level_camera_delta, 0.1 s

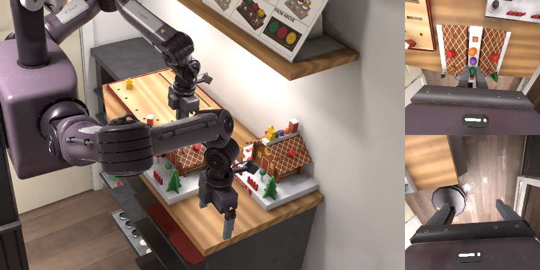R 89 977 977, 0 100 0, 48 0 -88, 110. L -7 993 1392, -2 100 -2, 54 -1 -84, 14. Base. Camera 1169, 3 59 80, 100 -6 0

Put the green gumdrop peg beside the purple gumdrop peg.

R500500500 L499506500500500500486 B500500500
